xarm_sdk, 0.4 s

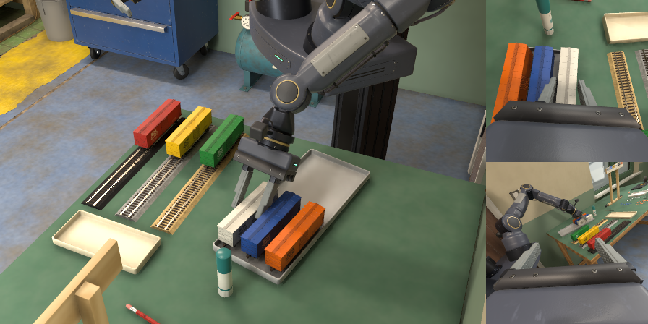R 468 -95 218, -18 98 -9, 95 15 -29, 110. L 481 534 48, 52 31 -80, 51 -86 0, 42. Camera 804 1246 767, -32 -72 -62, -91 41 -1
right.set_servo_cartesian([467.8, -94.5, 218.4, -107.1, -72.3, 26.8])
right.set_gripper_position(850)
left.set_servo_cartesian([481.3, 534.1, 47.8, -179.8, -37.2, 30.2])
left.set_gripper_position(326)

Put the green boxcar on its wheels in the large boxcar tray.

right.set_servo_cartesian([468.0, -94.4, 218.4, -107.1, -72.4, 26.8])
left.set_servo_cartesian([481.2, 534.4, 63.8, -179.7, -37.2, 30.2])
left.set_gripper_position(307)
